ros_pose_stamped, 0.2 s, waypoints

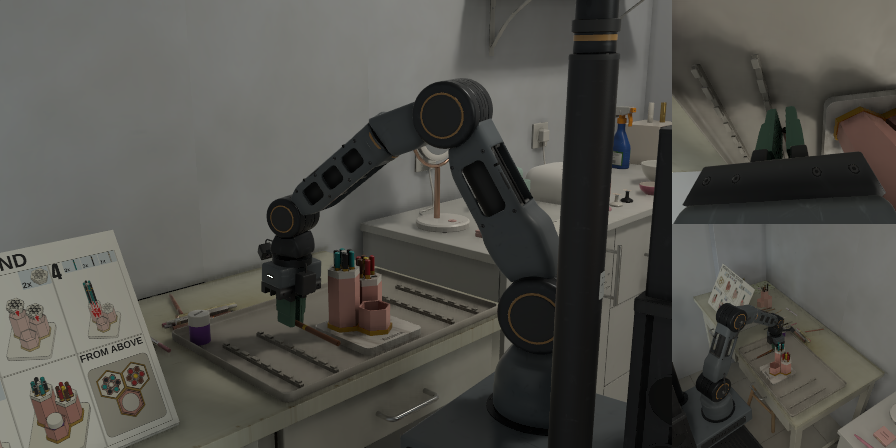R 494 97 56, 6 3 -100, -9 -100 -3, 9. Base. Camera -386 956 537, 65 -72 -25, -75 -66 -2
pose: {position: {x: 0.4938, y: 0.0968, z: 0.0555}, orientation: {x: -0.998, y: 0.045, z: -0.031, w: 0.015}}
gripper: {position: 0.0088}
base: {forward: 0.0000, left: 0.0000, turn_left: 0.000}

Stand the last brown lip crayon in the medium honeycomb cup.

pose: {position: {x: 0.4921, y: 0.1039, z: 0.0935}, orientation: {x: -0.995, y: 0.012, z: -0.091, w: 0.044}}
gripper: {position: 0.0063}
base: {forward: -0.0002, left: 0.0000, turn_left: 0.000}
